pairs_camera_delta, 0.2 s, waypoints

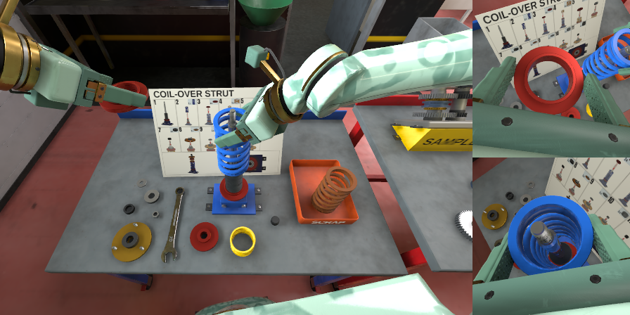R -10 -64 437, -64 18 75, 42 -73 54, 81. L -199 -116 357, 40 -5 92, 82 46 -34, 81. Base. Head -10 53. Camera 643, 0 -60 -80

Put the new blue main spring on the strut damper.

R: position x=+1 y=+18 z=+22 rotation rx=+0.0 ry=-0.1 rz=+0.1 grip=-10 | L: position x=+0 y=+0 z=-1 rotation rx=+0.1 ry=+0.0 rz=+0.0 grip=-10 | base forward=+0 left=+0 turn_left=+0.0 | head pan=+0.1 tilt=+0.1
